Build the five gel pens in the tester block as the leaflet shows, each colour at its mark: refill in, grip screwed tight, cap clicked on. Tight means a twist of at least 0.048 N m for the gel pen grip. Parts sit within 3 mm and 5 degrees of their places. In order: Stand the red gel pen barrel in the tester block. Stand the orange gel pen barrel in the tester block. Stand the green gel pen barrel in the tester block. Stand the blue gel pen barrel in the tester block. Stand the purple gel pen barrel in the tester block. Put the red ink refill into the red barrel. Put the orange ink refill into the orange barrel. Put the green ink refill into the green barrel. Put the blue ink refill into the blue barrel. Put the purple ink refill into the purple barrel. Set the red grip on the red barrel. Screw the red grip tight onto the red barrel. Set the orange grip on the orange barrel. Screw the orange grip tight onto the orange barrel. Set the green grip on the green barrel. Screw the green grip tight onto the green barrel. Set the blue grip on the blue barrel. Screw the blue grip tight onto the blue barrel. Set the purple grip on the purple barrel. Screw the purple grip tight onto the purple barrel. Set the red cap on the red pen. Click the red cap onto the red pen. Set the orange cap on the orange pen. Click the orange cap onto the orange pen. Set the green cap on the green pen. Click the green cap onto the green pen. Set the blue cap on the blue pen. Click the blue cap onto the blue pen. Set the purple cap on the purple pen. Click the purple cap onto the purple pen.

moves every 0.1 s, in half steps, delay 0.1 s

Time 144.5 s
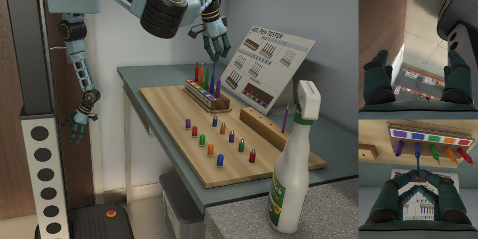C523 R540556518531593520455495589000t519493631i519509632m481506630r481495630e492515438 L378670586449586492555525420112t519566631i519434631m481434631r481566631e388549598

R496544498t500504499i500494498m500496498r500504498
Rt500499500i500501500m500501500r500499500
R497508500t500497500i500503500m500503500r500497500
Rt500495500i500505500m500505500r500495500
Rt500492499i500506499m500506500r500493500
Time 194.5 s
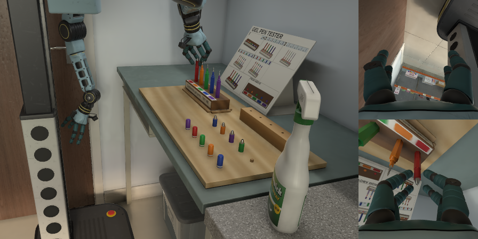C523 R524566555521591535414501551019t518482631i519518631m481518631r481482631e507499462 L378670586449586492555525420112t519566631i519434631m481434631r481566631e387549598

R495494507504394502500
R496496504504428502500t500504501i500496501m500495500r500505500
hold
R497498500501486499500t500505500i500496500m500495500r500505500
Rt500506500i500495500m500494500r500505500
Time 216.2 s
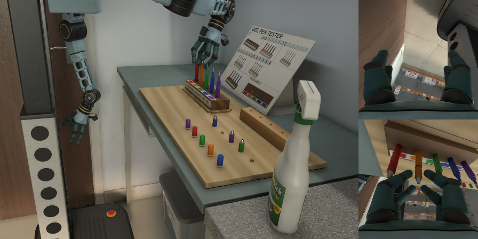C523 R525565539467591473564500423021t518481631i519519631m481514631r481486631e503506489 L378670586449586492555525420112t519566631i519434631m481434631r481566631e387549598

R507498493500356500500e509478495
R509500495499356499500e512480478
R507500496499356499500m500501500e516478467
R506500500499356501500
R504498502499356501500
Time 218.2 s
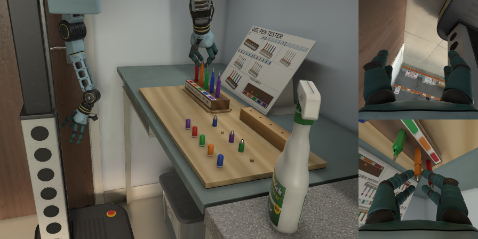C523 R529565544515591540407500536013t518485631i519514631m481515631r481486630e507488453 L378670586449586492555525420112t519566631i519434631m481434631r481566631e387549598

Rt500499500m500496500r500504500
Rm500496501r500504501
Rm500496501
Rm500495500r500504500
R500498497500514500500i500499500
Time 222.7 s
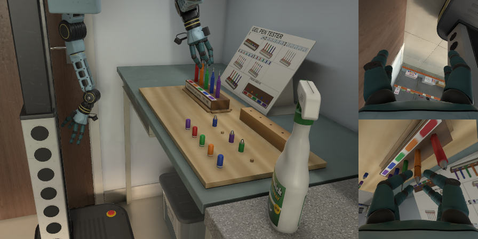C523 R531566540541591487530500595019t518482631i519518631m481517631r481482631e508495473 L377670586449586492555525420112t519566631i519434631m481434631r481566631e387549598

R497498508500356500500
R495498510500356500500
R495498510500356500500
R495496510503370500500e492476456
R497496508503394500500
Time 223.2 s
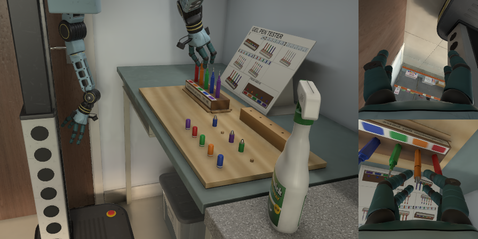C523 R530566543529591530427501569019t518482631i519518631m481517631r481482631e507489455 L378670586449586492555525420112t519566631i519434631m481434631r481566631e387549598

R498496504503430500500t500504500i500495500m500496500r500505500
hold
R500498500501488499500t500504500i500495500
Rt500504500i500495500m500496500r500505500
Rt500499500i500500499m500496501r500505500
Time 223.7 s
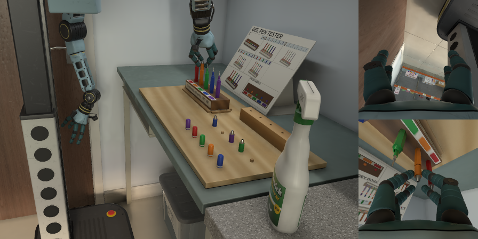C523 R529565544515591539407500536013t518485631i519514631m481514631r481486631e507487453 L378670586449586492555525420112t519566631i519434631m481434631r481566631e387549598

Ri500500499
Rm500496500r500505500
Rm500494500r500505500
R497498500500504500500r500505500
R499498499500526500500t500501499i500498499m500498499r500501499
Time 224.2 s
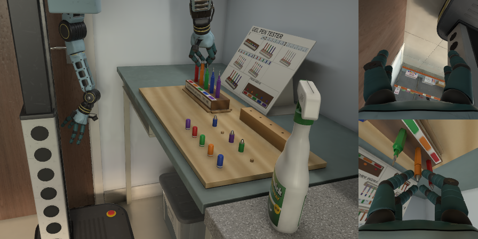C523 R529565544516590540407500536014t518484631i519514631m481509631r481493631e507487453 L378670586449586492555525420112t519566631i519434631m481434631r481566631e387549598

R500500494500556500500t500505499i500493498m500494497r500506497
R503500492500596500500t500508497i500488496m500489494r500511494
R505500490500626500500t500509497i500487495m500488494r500512494
R505498490500646500500e511520566
R505498488501656499500e510522585
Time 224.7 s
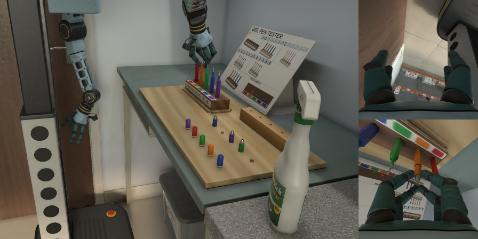C523 R530566543530591529431500572009t518486630i519512630m481506630r481495630e508489456 L378670586449586492555525420112t519566631i519434631m481434631r481566631e387549598

R502498487500660497500e506524597
R498498486500660497500
R494498487499660499500
R491498487499658499500
R486498488497658500500e483534586
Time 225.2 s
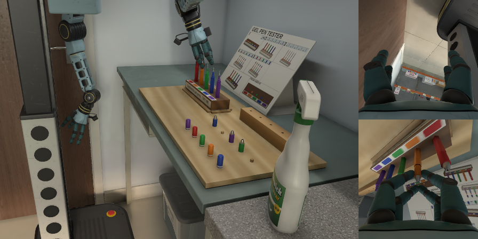C523 R532566540539591487533499594009t518487630i519512630m481506630r481495630e509495473 L377670586449586492555525420112t519566631i519434631m481434631r481566631e387549598

R483498491497658500500e479530575
R482498492497658500500e479528570
R482500495499658499500e480526553
R482500498499658499500e483522535
R482500500499658499500
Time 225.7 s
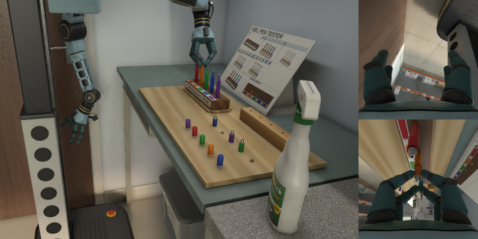C523 R528566538505591458599500511009t518487630i519512630m481506630r481495630e505501488 L378670586449586492555525420112t519566631i519434631m481434631r481566631e387549598

R484500503500658500500
R487500506500656500500
R490500507500656500500
R494500508500652500500e506526432
R495498507499630501500
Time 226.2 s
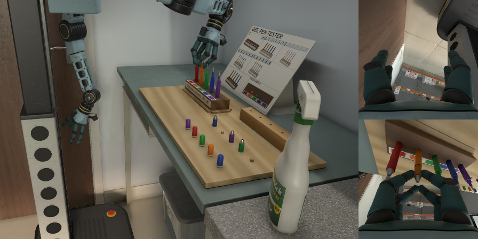C523 R524566540463591481545500411009t518487630i519512630m481506630r481495630e504508484 L378670586449586492555525420112t519566631i519434631m481434631r481566631e387549598

R497498506500598503500t501505498i500492497m500491496r500508496
R499498501501538501500t500502499i500497499m500497499r500503499
R497498497500480500500t500499500i500501500m500501500r500499500
R500498494500424500500t500497500i500503500m500503500r500497500
R502498493500388500500t500496500i500505500m500505500r500495500
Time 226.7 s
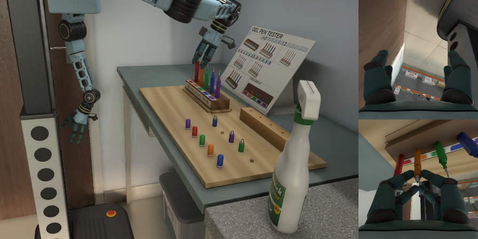C523 R524566541458591499502500400011t518486630i519513630m481507631r481494631e504509479 L378670586449586492555525420112t519566631i519434631m481434631r481566631e387549598

R506498492500368500500
R506498492500360500500t500499500i500502500m500505500r500495500e494470559
R507498493499356499500m500507500r500493500
R509498492499356499500
R509496495499354499500i500501500r500495500
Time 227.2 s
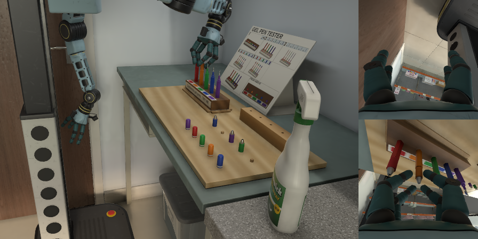C523 R526566539473591467578500437019t518482630i519517630m481514631r481487630e503505491 L377670586449586492555525420112t519566631i519434631m481434631r481566631e387549598

R509498495500356500500e514480482
R509498498500356500500e517474465
R507500499499356501500t500500501
R506498500497356500500
R504498502499356501500
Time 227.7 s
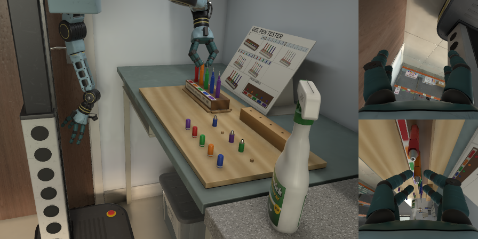C523 R529566539515591461594499534019t518482631i519518631m481518631r481482631e506500487 L378670586449586492555525420112t519566631i519434631m481434631r481566631e387549598

R501500504500356500500e516468426
R500498506500356500500i500500501
R498500507500358500500
R498498507499358501500
R498498507499356501500e497470411
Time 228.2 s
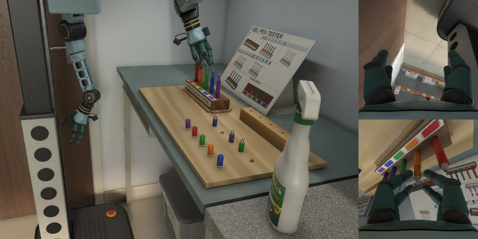C523 R531566541542590492520500598020t518482631i519518631m481518631r481482631e509494472 L377670586449586492555525420112t519566631i519434631m481434631r481566631e387549598

R497498508500356500500
R495498510500356500500
R495498510503360500500e491474446
R497498508503382500500
R497496506504410499500t500506500i500494500m500496501r500504501
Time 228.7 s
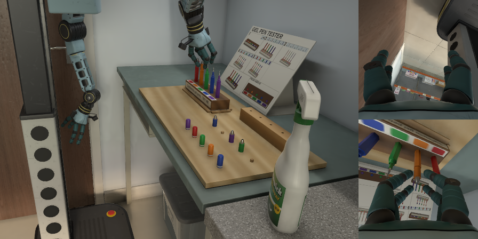C523 R529566544526591532422500562019t518482631i519518631m481518631r481482631e507488455 L378670586449586492555525420112t519566631i519434631m481434631r481566631e387549598

R498496504503446500500
R499496501501476499500t500506499i500494499m500495500r500504500
R500498500500494500500t500501500i500499500m500494500r500505500
R499498499i500499499m500494499r500506499
Rm500494500r500505500
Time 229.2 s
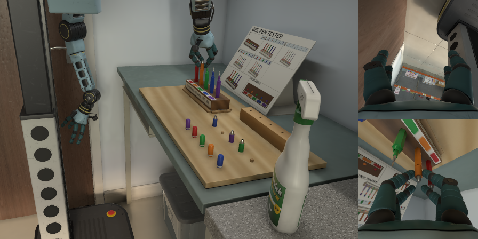C523 R529566545515591540406500535012t518487632i519515632m481513631r481486631e507487453 L378670586449586492555525420112t519566631i519434631m481434631r481566631e387549598

Rm500495500r500505500
Rm500495500r500504500
Rr500505500
R499500499500514500500t500505498i500494498m500496498r500503498
R500500497500540500500t500508497i500489496m500491495r500508496
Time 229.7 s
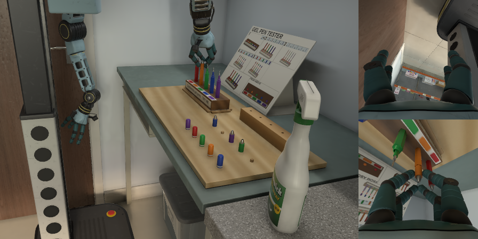C523 R529566544515591539407500536013t518486632i519515631m481506632r481492631e507487453 L378670586449586492555525420112t519566631i519434631m481434631r481566631e387549598

R502500493500576500500t500510496i500485494m500487493r500512494
R503498492500612500500
R505498490500638500500e510518556
R505498490501652499500e510522577
R503498489500658497500e508524592
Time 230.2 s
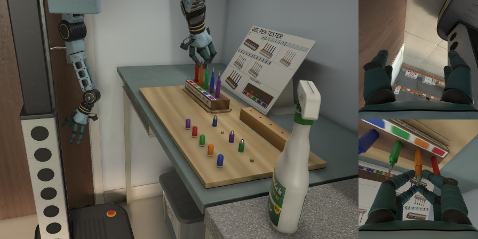C523 R530566543532591525439500579009t518488631i519514631m481505630r481493631e508489457 L378670586449586492555525420112t519566631i519434631m481434631r481566631e387549598

R499498487499660496500
R495496486499660496500
R491498487499660499500
R489498488499658499500e486534588
R485498489499658499500e482532581
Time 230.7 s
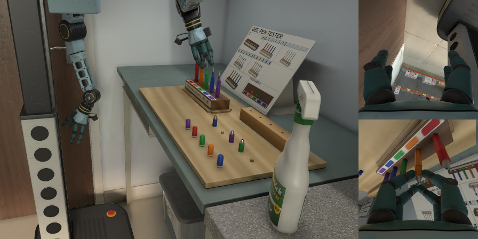C523 R531566539538591482543500590009t518488631i519513631m481505630r481493631e508495475 L378670586449586492555525420112t519566631i519434631m481434631r481566631e387549598

R483498493499658499500e479528570
R482500495500658500500e480528558
R483500496500658500500
R482498498500658500500
R484500501500658500500
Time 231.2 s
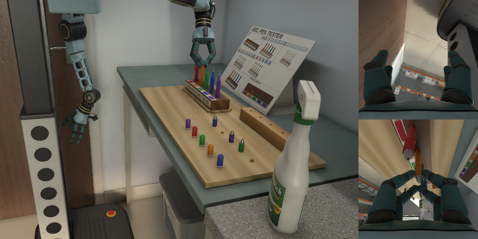C523 R528566538500591458600500500009t518488631i519513631m481505630r481493631e504501489 L377670586449586492555525420112t519566631i519434631m481434631r481566631e387549598

R484500503499656501500
R488500508499656501500e503520470
R491500508499656501500e507522442
R494498508500644500500
R497498506500618500500
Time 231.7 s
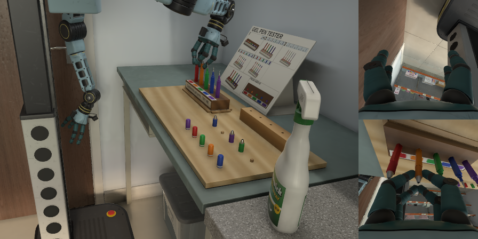C523 R524566540462591481545500411009t518488631i519513631m481505630r481493631e504506486 L378670586449586492555525420112t519566631i519434631m481434631r481566631e387549598

R497498503500568500500t500505498i500493497m500494497r500506497
R499498499500508500500t500501500i500501500m500499500r500500501
R499498496500450500500t500498500i500502500m500502500r500498500
R502498493500404500500t500496500i500504500m500504500r500496500
R503498492500376500500t500493500i500506500m500511500r500491500
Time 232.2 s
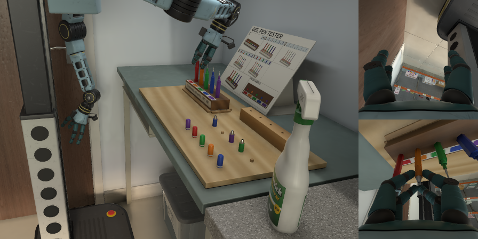C523 R524566541458591497507500400012t518487631i519515631m481506631r481492631e504509479 L377670586449586492555525420112t519566631i519434631m481434631r481566631e387549598

R506498492500362500500t501495500i500506500r500491500
R507498493500358500500t501498500i500501500m500508500e494472554
R507496493499356499500i500498500e500474533
R507496493499356499500m500502500e505478512
R509498495499356499500e509478489
